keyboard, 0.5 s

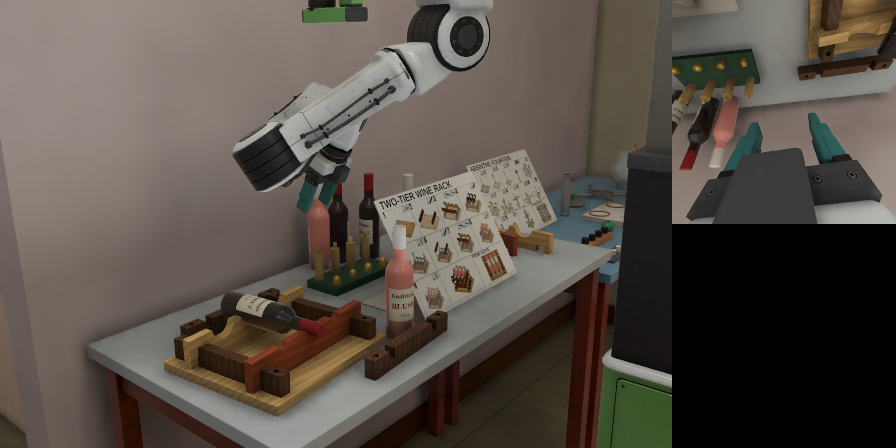R -58 371 1490, -37 89 27, -60 0 -80, 67. Base. Camera 619, -1 27 96, 100 3 0

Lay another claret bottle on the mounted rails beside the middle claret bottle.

> d43 r25 w105 k1 l2
